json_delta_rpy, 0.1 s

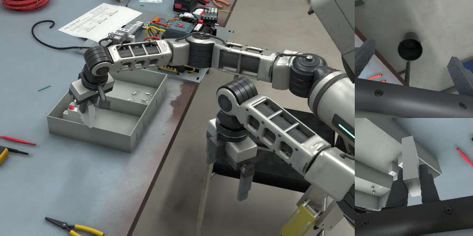R 523 -562 909, 8 -37 -93, 98 20 0, 18. L 400 -52 1035, 0 0 -100, 0 100 0, 110. Camera 899 577 1825, -40 -67 -63, -87 48 4

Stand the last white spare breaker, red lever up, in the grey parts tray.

{"right": {"position": {"x": -12.3, "y": -1.1, "z": -2.5}, "rotation": {"roll": 0.0, "pitch": 0.0, "yaw": -7.3}, "grip": 0.00}}
